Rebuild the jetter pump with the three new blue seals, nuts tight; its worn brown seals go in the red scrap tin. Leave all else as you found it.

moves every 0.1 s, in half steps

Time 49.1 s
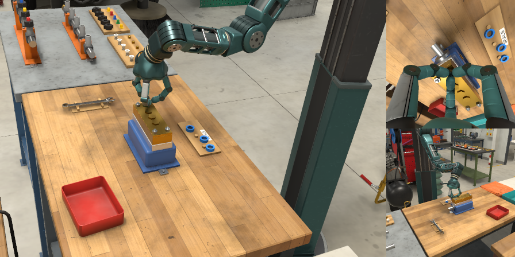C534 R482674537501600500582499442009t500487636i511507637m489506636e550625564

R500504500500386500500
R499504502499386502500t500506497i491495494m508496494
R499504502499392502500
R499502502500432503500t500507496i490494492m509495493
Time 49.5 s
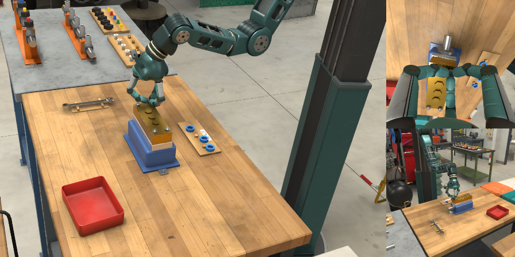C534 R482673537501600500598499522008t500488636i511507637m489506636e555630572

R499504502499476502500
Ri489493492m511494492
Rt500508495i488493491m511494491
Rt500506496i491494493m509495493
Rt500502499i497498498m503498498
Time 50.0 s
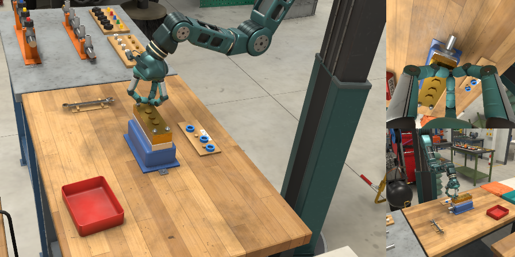C534 R482674537500600500595500531008t500488636i511506637m489506636e555631573

R499504502500504500500t500499500i501500500m499500500
R499504502500520500500t500498500i501501500m499501500
R500504500500542500500t500497500i502501500m498501500
R498502499500572500500i503501500m498501500
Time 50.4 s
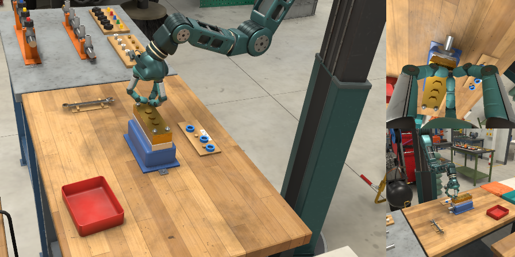C534 R482674538501600500599500516012t500486636i512507637m488507636e555631572

R498500499500598500500t500498500
R498498499502610501500t500499500m499501500
R500498497502612501500
R500500497500612500500
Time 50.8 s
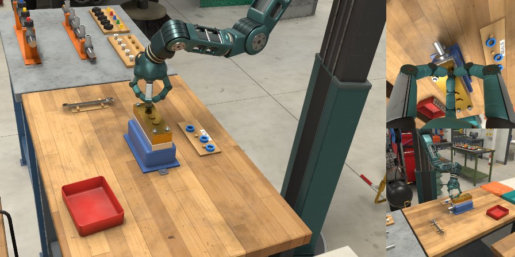C534 R482674538500600500581500441016t500484636i514508637m486508636e550626564

R498500499500614500500
R497500500500614500500
R499498502500604500500
R499498502501564498500
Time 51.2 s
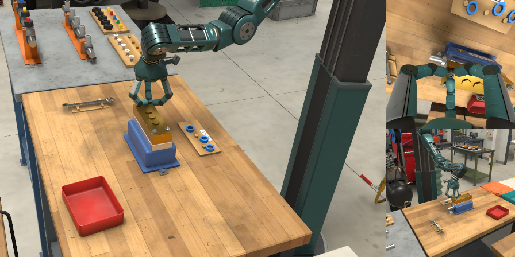C534 R482674537500600499511499401016t500484636i514508637m486508636e539615557

R499498502501522498500
R500502503500504500500
hold
R500502500m499501501
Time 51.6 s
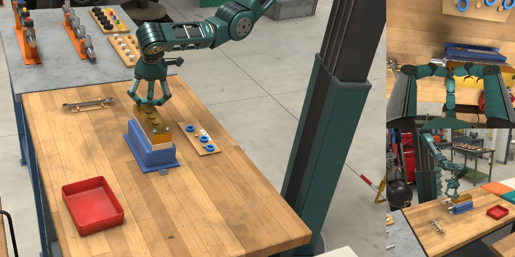C534 R482674538499600500501500400015t500484636i514508637m486508636e537613557

Rt500503501i497499500m501499501
Rt500505501i496497500m503498501
R498502499500498500500t500505500m504498501
R500502500500496500500t500500499i500500499m504498500
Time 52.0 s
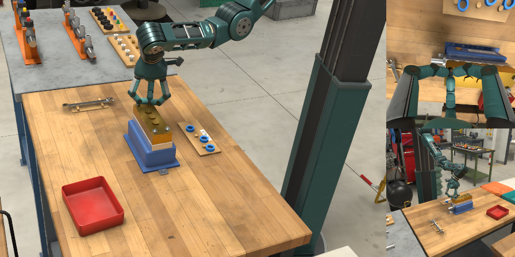C534 R482673538499600500501500400010t500487637i512507637m489507637e537613557

R500504500500492497500t500499499i500500499m505497499
R498504499501478498500t500504497i494497496m505497496
R500504500500458500500m504498497
R503504500500426500500
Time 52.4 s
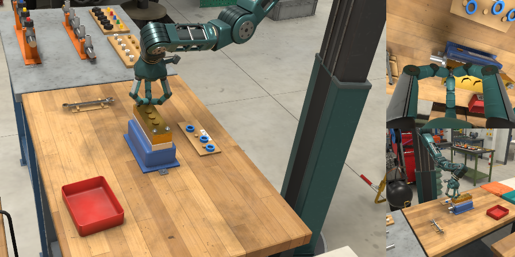C534 R482674537500600499525500403009t500487636i513507637m490506637e540616557

R503504500500400500500i493496496m504498497
R503504500500388500500t500505498i493495496m504497496
R502504501500392500500i492495495m505497495
R500504503502430501500
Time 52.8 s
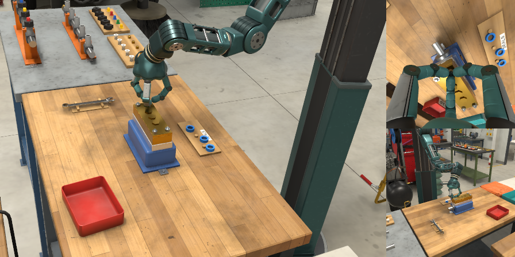C534 R482673537500600500585499447009t500487636i512507637m489506636e550625564

Rt500506497i491494494m507496495
hold
Rt500507496i490493493m509495494
Rt500505497i492495495m507496495
Rt500502499i497498498m502499498
R500504500500504500500t500499500i501500500m499500500
